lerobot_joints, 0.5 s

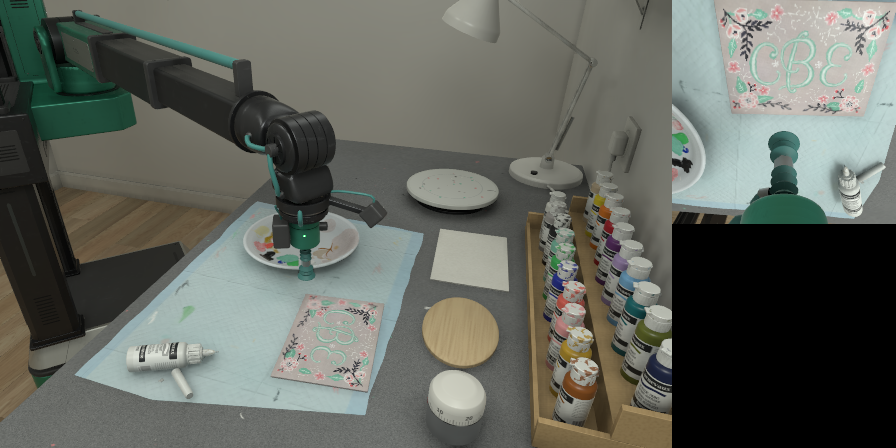R joints 78 90 282 265 0 -90 -54, 260 -1005 91, 1 0 -100, -40 -91 -1, 40. Torso joints 526. Camera 45 -1517 479, 40 78 -48, 89 -45 0
{"j1.pos": 78.3, "j2.pos": 89.9, "j3.pos": 281.9, "j4.pos": 265.3, "j5.pos": 0.4, "j6.pos": -90.0, "j7.pos": -54.5, "grip.pos": 100, "t1.pos": 526.3}

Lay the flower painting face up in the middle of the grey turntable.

{"j1.pos": 78.7, "j2.pos": 89.2, "j3.pos": 292.3, "j4.pos": 275.8, "j5.pos": 0.1, "j6.pos": -89.3, "j7.pos": -53.8, "grip.pos": 100, "t1.pos": 526.3}
